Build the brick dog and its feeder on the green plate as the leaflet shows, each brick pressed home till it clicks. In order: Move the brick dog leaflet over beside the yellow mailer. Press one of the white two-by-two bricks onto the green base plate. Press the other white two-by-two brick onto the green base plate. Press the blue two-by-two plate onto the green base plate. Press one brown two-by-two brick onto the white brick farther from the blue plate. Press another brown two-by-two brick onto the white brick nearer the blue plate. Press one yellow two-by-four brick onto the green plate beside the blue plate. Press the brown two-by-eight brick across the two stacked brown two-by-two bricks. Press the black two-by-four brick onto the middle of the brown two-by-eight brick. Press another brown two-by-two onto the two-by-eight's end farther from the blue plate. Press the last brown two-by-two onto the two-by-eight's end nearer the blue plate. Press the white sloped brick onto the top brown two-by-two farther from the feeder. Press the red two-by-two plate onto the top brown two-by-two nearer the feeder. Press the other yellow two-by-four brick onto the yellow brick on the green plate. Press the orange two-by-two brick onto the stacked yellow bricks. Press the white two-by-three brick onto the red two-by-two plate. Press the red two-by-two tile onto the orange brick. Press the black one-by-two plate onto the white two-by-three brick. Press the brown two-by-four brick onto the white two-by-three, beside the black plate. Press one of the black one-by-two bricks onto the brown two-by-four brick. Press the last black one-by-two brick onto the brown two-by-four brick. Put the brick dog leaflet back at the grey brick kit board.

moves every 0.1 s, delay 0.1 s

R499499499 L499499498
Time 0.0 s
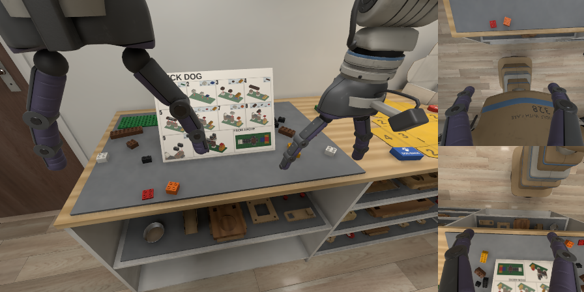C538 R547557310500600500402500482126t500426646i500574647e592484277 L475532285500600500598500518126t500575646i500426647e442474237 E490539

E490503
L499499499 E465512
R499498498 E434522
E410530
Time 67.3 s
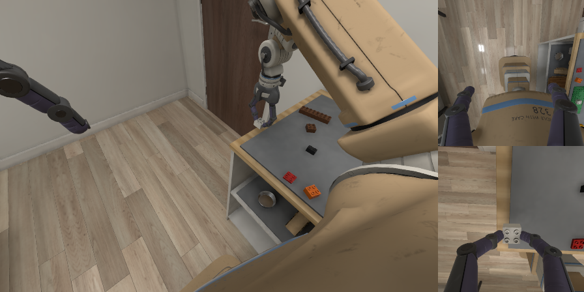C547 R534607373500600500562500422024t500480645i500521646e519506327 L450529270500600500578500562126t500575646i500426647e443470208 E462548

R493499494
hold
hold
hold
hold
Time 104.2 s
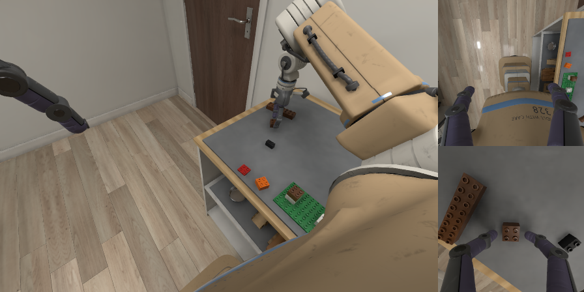C548 R555620390500600500486500401048t500468646i500532647e539524342 L450528269500600500578500562126t500575646i500426647e443470208 E462548

hold
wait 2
Rt500504501i500494500
R499499499
Rt500505500
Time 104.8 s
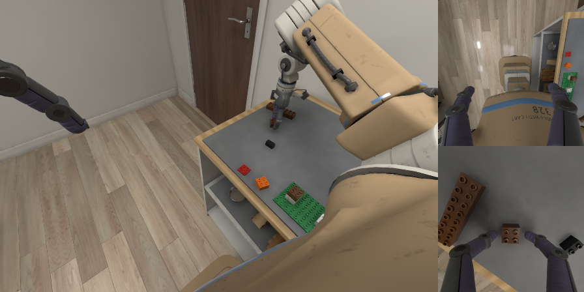C548 R555620390500600500486500401043t500470646i500530647e539524342 L450528269500600500578500562126t500575646i500426647e443470208 E462548

Rt500506500i500494500
Rt500506500i500494500
Rt500506500i500494500
Rt500506500i500494500
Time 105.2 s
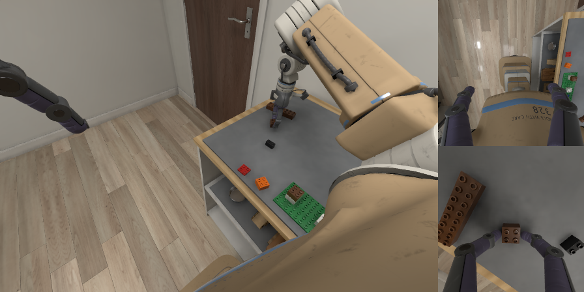C548 R555620390500600500486500401031t500476646i500524647e539524342 L450528269500600500578500562126t500575646i500426647e443470208 E462548

Rt500507498i500490497
Rt500520491i500471487
Rt500531483i500456473
R500497498500501500500t500534481i500453469
R500491498500502500500i500452469
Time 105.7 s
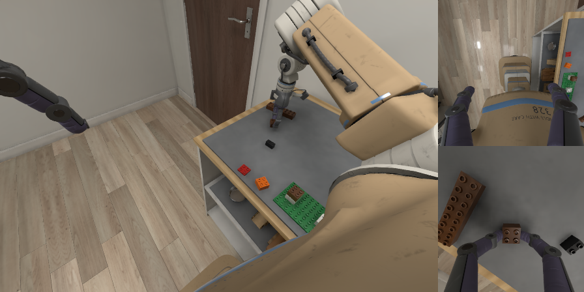C548 R555620390500600500486500401025t500480646i500521647e539524342 L450528269500600500578500562126t500575646i500426647e443470208 E462548

R501483497500503500500
R506475489500510500500t500532483
R512471480500517500500
R519475469500522499500
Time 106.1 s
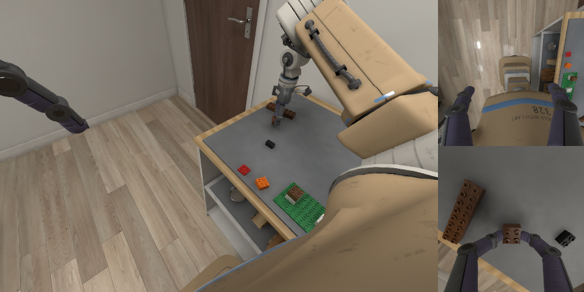C548 R556614388499600500478500402024t500480645i500521647e538519340 L450528269500600500578500562126t500575646i500426647e443470208 E462548

R525482461500524499500
R529489457499525500500
R529495457499525500500
R527499460499523500500
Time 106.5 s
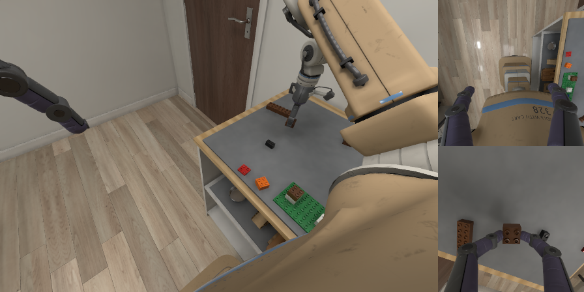C547 R568606372499600501443500418024t500480645i500521647e535507335 L450528270500600500578500562126t500575646i500426647e443470208 E462548

R523499465499520500500
R517499473499515499500
R510499483500509499500
R504499492
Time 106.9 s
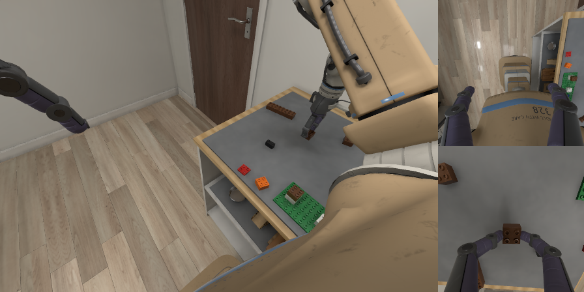C547 R576607360500600500424500435024t500480645i500521646e537505335 L450528270500600500578500562126t500575646i500426647e443470208 E462548

R501499497499501500500
hold
hold
hold
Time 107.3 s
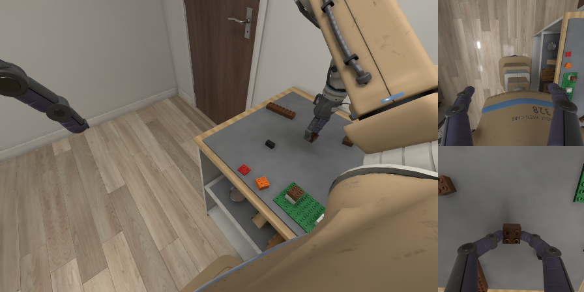C548 R577607358500600500422500438024t500480645i500521646e537505335 L450528270500600500578500562126t500575646i500426647e443470208 E462548

hold
hold
R500498500
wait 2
R500499498
hold
B498502500
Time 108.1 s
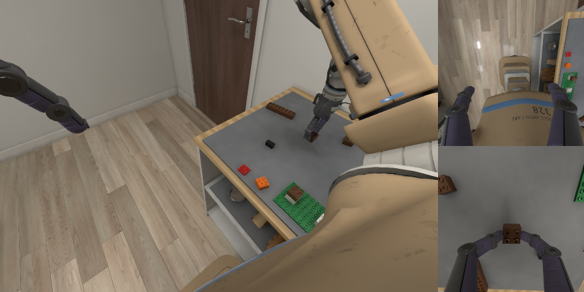C548 R577607358500600500422500438024t500480645i500521646e538505335 L450528270500600500578500562126t500575646i500426647e443470208 E462548

B493508500
R500497498501500500500 B484517500
B476526500
B469534499
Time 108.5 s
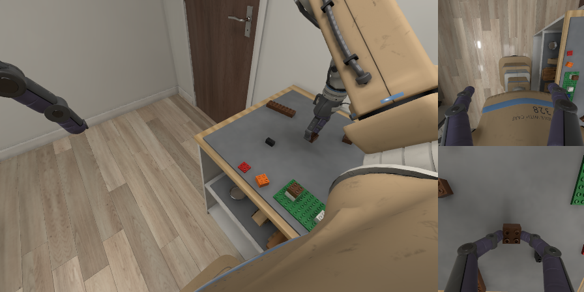C548 R577607357500600500422500438024t500480645i500521646e537505333 L449528269500600499578500562126t500575646i500426647e442469206 E462548

Ri500452468 B464540499
B459544499
B457547500
B456548500
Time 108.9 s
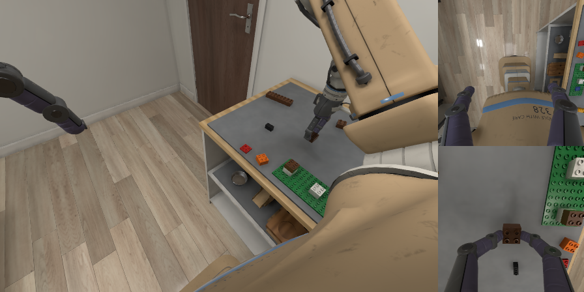C548 R577607358500600500422500438024t500480645i500521646e537505334 L449528269500600500578500562126t500575646i500426647e443470207 E462548

B458546499
B461543499
B466538500
B470532500
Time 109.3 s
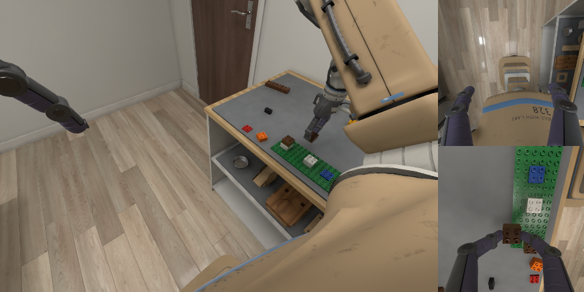C547 R577607358500600501422500438024t500480645i500521646e538505336 L450528270500600500578500562126t500575646i500426647e443470209 E462548

B478523499
B487514500
B495506500
hold
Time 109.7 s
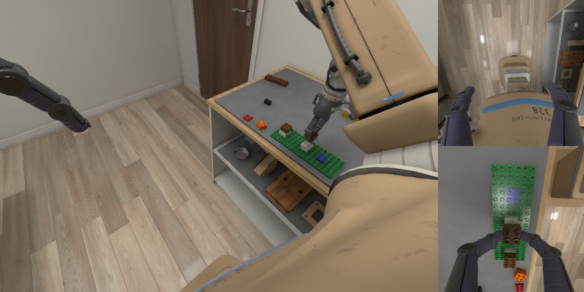C547 R577607359500600501422500438024t500480645i500521646e538506336 L449529270500600500578500562126t500575646i500426647e443470210 E462548

hold
hold
R500497496
hold
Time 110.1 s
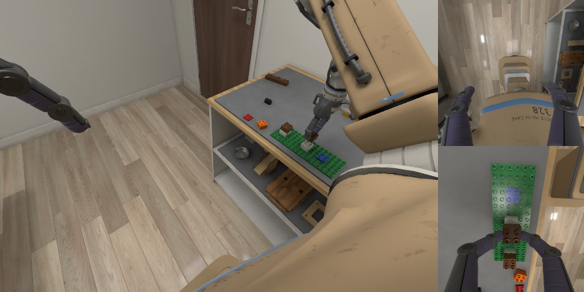C548 R577607358500600500422500438024t500480645i500521646e538505335 L450529270500600500578500562126t500575646i500426647e443470208 E462548

hold
hold
hold
hold
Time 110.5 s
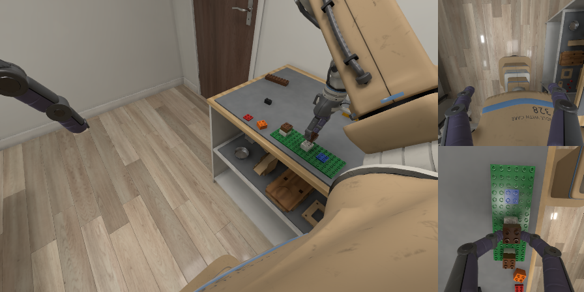C548 R577607358500600500422500438024t500480645i500521646e538505335 L450528270500600500578500562126t500575646i500426647e443470208 E462548

R501504499500500501500
R502509499499500502500
R502511499499500502500
R501510499
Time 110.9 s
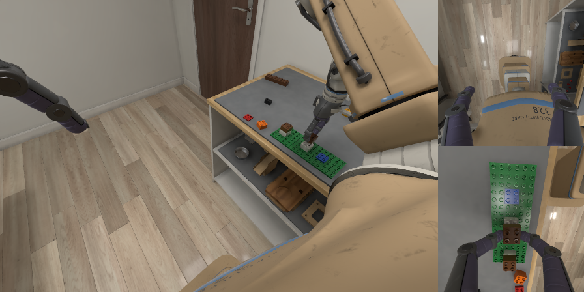C547 R578610358498600499422498438024t500480645i500521646e540508337 L450528270500600500578500562126t500575646i500426647e443470208 E462548

R500507499
R499503498
R500501498
R500501499
